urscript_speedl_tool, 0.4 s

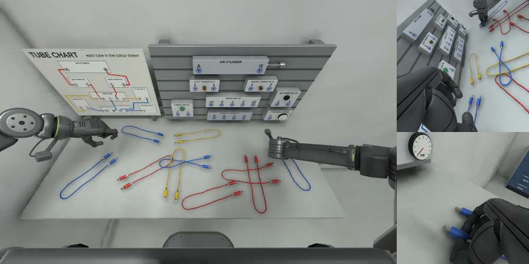R 368 616 385, -7 92 40, 98 -1 19, 4, tips 15 28 90, 15 52 91, 5 37 62, -8 34 56, -18 33 50. L -305 419 291, 7 98 16, -87 14 -47, 14, tips 14 -21 91, 14 -58 91, 5 -36 63, -8 -34 56, -18 -33 50. Base. Head 0 52. Camera 614, 0 78 62, 100 0 0

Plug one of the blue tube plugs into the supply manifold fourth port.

speedl(in_tool([0.000, 0.000, 0.000, 0.00, 0.00, 0.00]), a=5) # right
rq_move(253) # right
set_thumb([0.003, 0.019, -0.012]) # right
set_index([0.004, -0.026, -0.011]) # right
set_middle([0.000, 0.000, -0.006]) # right
set_ring([0.000, 0.000, -0.008]) # right
set_little([0.001, 0.000, -0.004]) # right
speedl(in_tool([0.000, 0.000, 0.000, 0.00, 0.00, 0.00]), a=5) # left
rq_move(209) # left
set_thumb([0.000, 0.000, 0.000]) # left
set_index([0.000, 0.000, 0.000]) # left
set_middle([0.000, 0.000, 0.000]) # left
set_ring([0.000, 0.000, 0.000]) # left
set_little([0.000, 0.000, 0.000]) # left
set_base([0.000, 0.000, 0.000])
set_head([0.00, 0.00])
